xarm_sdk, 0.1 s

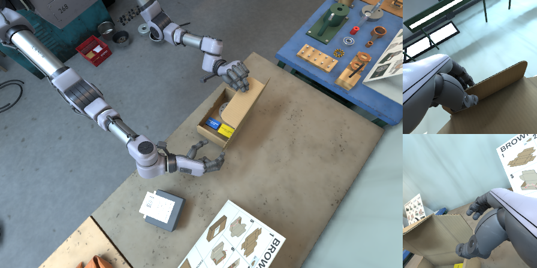R 771 -139 177, 17 93 -33, 99 -14 9, 61, tips 15 9 124, 24 85 126, 5 85 125, -11 40 66, -27 38 60. L 740 92 230, 93 -32 -19, -17 9 -98, 11, tips 15 -37 125, 22 -65 126, 5 -61 125, -11 -40 66, -27 -38 59. Base. Camera 866 -289 802, -24 26 -93, 81 58 -5
right.set_servo_cartesian([771.1, -139.2, 177.0, 164.9, -70.0, 96.0])
right.set_gripper_position(538)
right.move_thumb(14.7, 9.1, 124.2)
right.move_index(23.9, 84.8, 125.6)
right.move_middle(5.0, 84.9, 125.1)
right.move_ring(-11.3, 40.0, 66.3)
right.move_little(-27.1, 38.0, 59.7)
left.set_servo_cartesian([740.3, 91.7, 230.3, -101.1, 1.4, -109.3])
left.set_gripper_position(97)
left.move_thumb(15.2, -37.0, 124.6)
left.move_index(22.1, -65.4, 125.9)
left.move_middle(5.0, -60.6, 125.3)
left.move_ring(-11.3, -40.2, 66.1)
left.move_little(-27.1, -37.8, 59.2)
base.move(0.0, 0.0, 0.0)

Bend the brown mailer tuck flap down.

right.set_servo_cartesian([770.2, -133.0, 178.0, 164.9, -70.0, 95.5])
right.set_gripper_position(536)
right.move_thumb(14.8, 9.0, 124.2)
right.move_index(24.3, 85.5, 125.7)
right.move_middle(5.0, 85.1, 124.8)
right.move_ring(-11.3, 40.4, 66.1)
right.move_little(-27.0, 38.2, 59.8)
left.set_servo_cartesian([739.8, 92.6, 230.3, -101.1, 1.4, -109.3])
left.set_gripper_position(62)
left.move_thumb(15.2, -42.0, 124.7)
left.move_index(22.2, -65.5, 125.9)
left.move_middle(5.0, -61.4, 125.1)
left.move_ring(-11.4, -39.9, 65.8)
left.move_little(-27.4, -37.7, 59.3)
base.move(0.0, -0.1, 0.0)
